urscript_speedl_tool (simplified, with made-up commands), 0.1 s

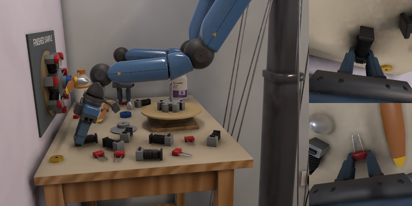R -159 383 1536, 0 100 0, -98 0 21, 30. L -263 374 1022, -39 91 -13, 31 0 -95, 29. Base. Camera 396, -1 25 97, 100 4 0

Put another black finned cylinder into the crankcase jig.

right: speedl(in_tool([0.000, 0.000, 0.000, 0.00, 0.00, 0.00]), a=5)
right: rq_move(255)
left: speedl(in_tool([0.000, -0.004, -0.039, 0.00, 0.00, 0.00]), a=5)
left: rq_move(255)
set_base([0.000, 0.000, 0.00])
